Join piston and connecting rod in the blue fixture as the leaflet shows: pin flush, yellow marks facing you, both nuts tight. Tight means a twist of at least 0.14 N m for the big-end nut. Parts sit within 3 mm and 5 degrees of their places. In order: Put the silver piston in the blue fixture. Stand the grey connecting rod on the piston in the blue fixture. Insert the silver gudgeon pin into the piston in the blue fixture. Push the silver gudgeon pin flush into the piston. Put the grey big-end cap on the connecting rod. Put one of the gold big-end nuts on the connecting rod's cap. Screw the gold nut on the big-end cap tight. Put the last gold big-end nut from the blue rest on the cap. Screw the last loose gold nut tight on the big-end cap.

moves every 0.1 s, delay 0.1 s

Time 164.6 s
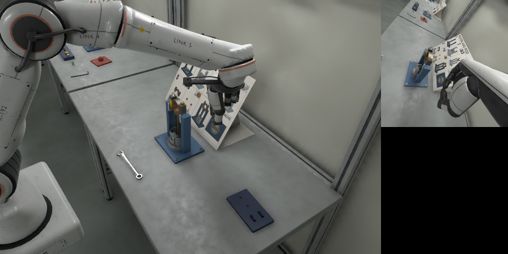C538 R517640447502600499489501599000t525551655i526579657m509563592r486560582l469558575e431544382

R466487538501485501500
R465489537501486501500
R464493536501486501500
R464496534501486501500
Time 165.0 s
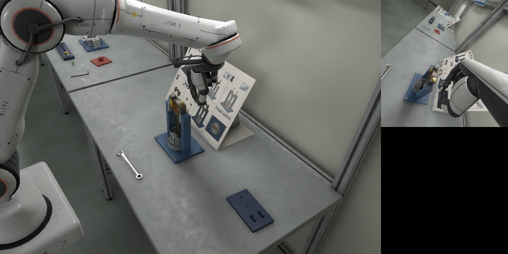C538 R502634464502600499467501595000t525551655i526579657m509563592r486560582l469558575e428543387

R467499529501487501500
R470501524501489501500
R477502517501492501500
R483502511501495501500
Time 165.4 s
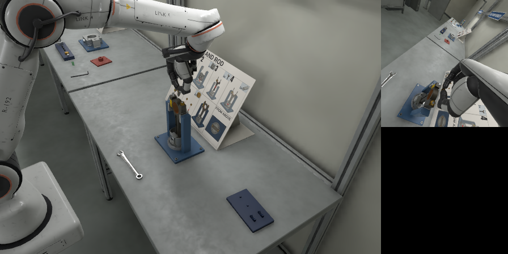C538 R488634476502600500451501587000t525551655i526579657m509563592r486560582l469558575e426544392

R491501505501497501500
Rl501500499
Rt500503498i500498499m500499501r500500501l501500501
Rm500499502r500499502l501499502
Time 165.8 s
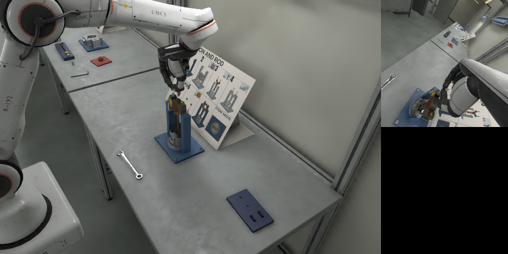C538 R485635478501600501447500585000t525551655i526579657m509563592r486560582l469558574e426544393

Rm500499503
Rt501503499m500500503r500499502l500499502
R500499498
hold
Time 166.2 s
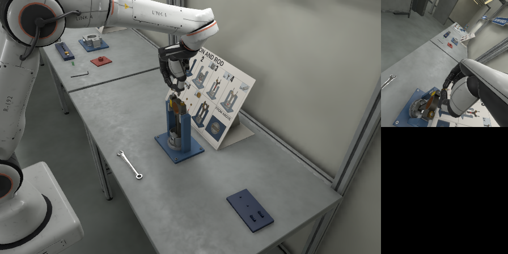C538 R485635478501600501447500585000t525551655i526579657m509562595r486559585l469557577e426544393

hold
R499500498
hold
hold
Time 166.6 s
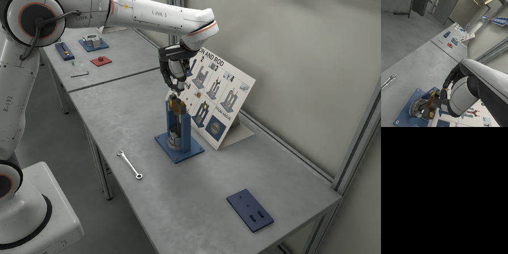C538 R485635478501600501447500585000t525551655i526579657m509562596r486559585l469557577e426544393

R500499499
R500502500
R500504500
R500504499
R499503499
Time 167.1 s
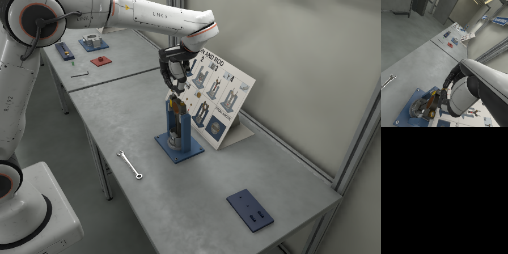C538 R485637478501600501447500585000t525551655i526579657m509562596r486559585l469557577e427544393

R499503499
R500503499
R500503499
R499502499
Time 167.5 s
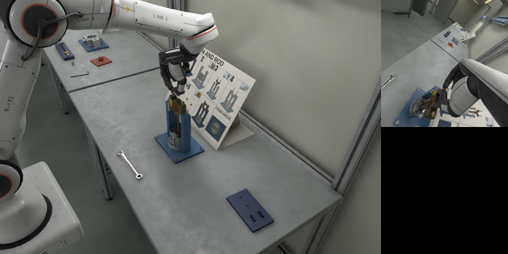C538 R485638478501600501447500585000t525551655i526579657m509562596r486559585l469557577e427545393

R499503499
R500503499
R500503499
R499502499
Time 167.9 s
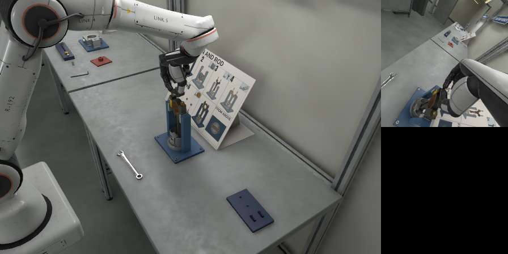C538 R485640478501600501447500585000t525551655i526579657m509562596r486559585l469557577e427545394

R499499499
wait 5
Rt501505498i501495498
Rt500500499i500500499m500500502r500500502l500500502
Rt500495500i500505500m500500504r500500503l500500503
Rt498495500i502505500m500500505r500499504l500499503
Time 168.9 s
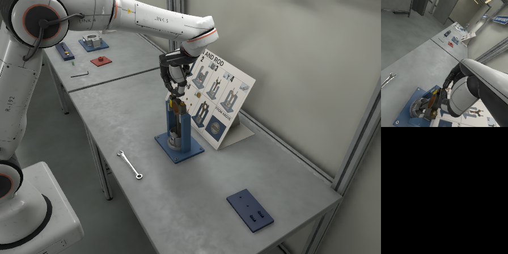C538 R485640478501600501447500585000t525550654i526581656m509562598r486559587l469557579e427545393

Rt493498500i507502500m500500504r500499504l501499503
Rt488503500i510497500m500500503
Rt488506500i510494500m500501502r500500503l501500502
Rt493506500i505494500m500501502
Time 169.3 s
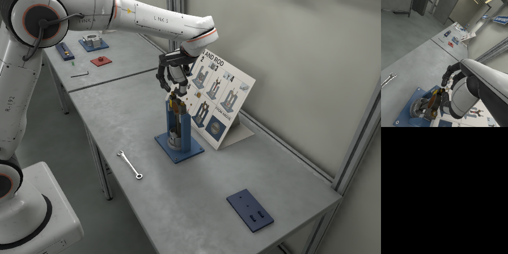C538 R485640478501600501447500585000t512552655i538579657m509563603r486558592l470556583e427545393

Rt500506500i500494500m500500502l500500502
Rt504506499i496494498r500500501
Rt506506499i496494498m500500501r500500501
Rt505503500i497497499m500501501r500500501
